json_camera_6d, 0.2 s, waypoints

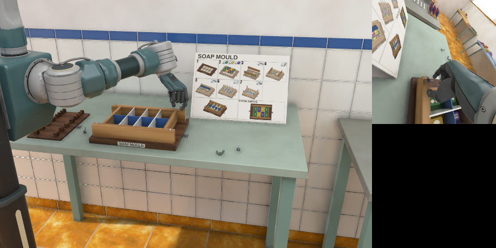R -33 -79 1549, 2 91 41, 79 23 -57, 20, tips 14 24 124, 15 74 124, 7 43 70, -10 41 62, -22 40 56. Base. Camera 669, -1 -91 -42
{"arm": {"position": [-0.033, -0.079, 1.549], "rotation": [0.615, -0.334, 0.714, 0.788, 0.234, -0.570], "gripper": 0.020, "thumb": [0.014, 0.024, 0.124], "index": [0.015, 0.074, 0.124], "middle": [0.007, 0.043, 0.070], "ring": [-0.010, 0.041, 0.062], "little": [-0.022, 0.040, 0.056]}, "base": [0.000, 0.000, 0.000]}

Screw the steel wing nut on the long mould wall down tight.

{"arm": {"position": [-0.038, -0.079, 1.550], "rotation": [0.609, -0.334, 0.720, 0.793, 0.254, -0.553], "gripper": 0.021, "thumb": [0.014, 0.022, 0.124], "index": [0.015, 0.073, 0.125], "middle": [0.007, 0.044, 0.073], "ring": [-0.010, 0.041, 0.064], "little": [-0.022, 0.040, 0.058]}, "base": [0.000, 0.000, -0.001]}
